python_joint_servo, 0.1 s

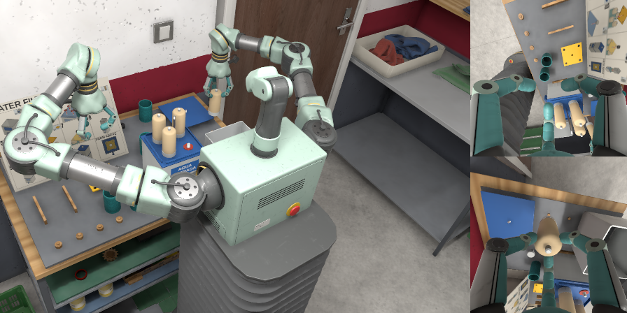R joints 99 34 -102 70 -113 103 23, 607 -262 1022, 0 0 -100, -94 34 0, 40, tips 0 -29 146, 24 14 146, -24 13 146. L joints 108 52 -83 106 -124 135 21, 451 282 1158, 0 0 -100, 97 26 0, 43, tips 0 30 132, 26 -15 132, -26 -15 132. Torso joints 407. Base. Camera -574 601 2065, 56 -47 -68, -56 -82 11
right.servo_j([1.729, 0.594, -1.783, 1.223, -1.971, 1.804, 0.394])
right.gripper.move(0.040)
right.move_thumb(0.000, -0.029, 0.146)
right.move_index(0.024, 0.014, 0.146)
right.move_middle(-0.024, 0.013, 0.146)
left.servo_j([1.877, 0.911, -1.454, 1.845, -2.164, 2.358, 0.372])
left.gripper.move(0.043)
left.move_thumb(0.000, 0.030, 0.132)
left.move_index(0.026, -0.015, 0.132)
left.move_middle(-0.026, -0.015, 0.132)
torso.move(0.407)
base.move(0.000, 0.000, 0.000)

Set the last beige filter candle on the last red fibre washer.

right.servo_j([1.856, 0.581, -1.826, 1.257, -1.917, 1.879, -0.012])
right.gripper.move(0.025)
right.move_thumb(0.000, -0.018, 0.142)
right.move_index(0.009, 0.005, 0.139)
right.move_middle(-0.009, 0.006, 0.140)
left.move_index(0.025, -0.015, 0.132)
